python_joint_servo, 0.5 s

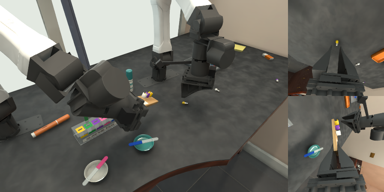R joints 37 9 115 14 47 53, 290 51 130, -2 84 -55, -1 55 84, 8. L joints 5 -9 128 57 92 39, 261 262 53, 7 3 -100, -56 83 -2, 24. Camera 623 -146 447, -66 43 -61, 54 84 0
right.servo_j([0.646, 0.159, 2.006, 0.247, 0.823, 0.920])
right.gripper.move(0.008)
left.servo_j([0.079, -0.165, 2.239, 0.996, 1.603, 0.675])
left.gripper.move(0.024)

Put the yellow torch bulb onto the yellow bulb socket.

right.gripper.move(0.000)
left.servo_j([0.069, -0.141, 2.305, 0.915, 1.621, 0.721])
